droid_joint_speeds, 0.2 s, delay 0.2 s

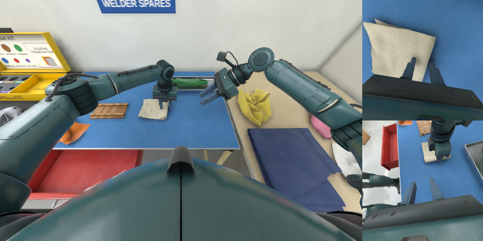R joints 62 45 -56 101 102 -71 -42, 469 -87 958, 1 71 -70, 100 -1 0, 34. L joints 78 13 -89 62 77 -87 48, 559 82 819, 1 8 -100, -3 -100 -8, 34. Torso joints 354. Base. Head 0 52. Camera 105 0 1276, 62 0 -78, 0 -100 0

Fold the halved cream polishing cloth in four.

[0.00, 0.00, 0.00, 0.00, 0.00, 0.00, 0.00, 0.69, -0.02, 0.00, 0.00, 0.00, -0.01, 0.02, 0.01, 0.69, -0.001, 0.000, 0.000, 0.00, 0.00, 0.00]
